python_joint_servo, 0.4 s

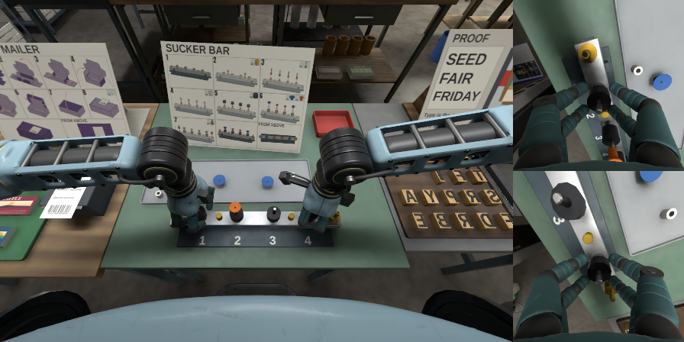R joints 102 48 -114 137 -96 74 -70, 309 -132 86, 0 0 -100, 93 -36 0, 27, tips 19 -22 131, 19 22 131, -19 22 131, -19 -22 131. L joints 76 53 -89 137 -103 89 69, 310 138 84, -1 0 -100, 97 -26 -1, 27, tips 18 22 132, 19 -22 131, -19 -22 131, -19 22 131. Torso joints 735. Base. Head 0 57. Camera 123 0 561, 54 0 -84, 0 -100 0
right.servo_j([1.780, 0.833, -1.993, 2.395, -1.672, 1.291, -1.222])
right.gripper.move(0.027)
right.move_thumb(0.019, -0.022, 0.131)
right.move_index(0.019, 0.022, 0.131)
right.move_middle(-0.019, 0.022, 0.131)
right.move_ring(-0.019, -0.022, 0.131)
left.servo_j([1.322, 0.925, -1.560, 2.398, -1.806, 1.552, 1.211])
left.gripper.move(0.027)
left.move_thumb(0.018, 0.022, 0.132)
left.move_index(0.019, -0.022, 0.131)
left.move_middle(-0.019, -0.022, 0.131)
left.move_ring(-0.019, 0.022, 0.131)
torso.move(0.735)
base.move(0.000, 0.000, 0.000)
head.move(-0.002, 1.000)

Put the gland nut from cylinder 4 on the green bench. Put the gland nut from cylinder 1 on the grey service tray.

right.servo_j([1.755, 0.841, -1.971, 2.396, -1.685, 1.306, -0.109])
right.move_thumb(0.019, -0.021, 0.131)
right.move_index(0.019, 0.022, 0.132)
left.servo_j([1.391, 0.923, -1.625, 2.400, -1.789, 1.518, 0.109])
left.gripper.move(0.028)
left.move_index(0.019, -0.023, 0.131)
head.move(-0.004, 1.000)
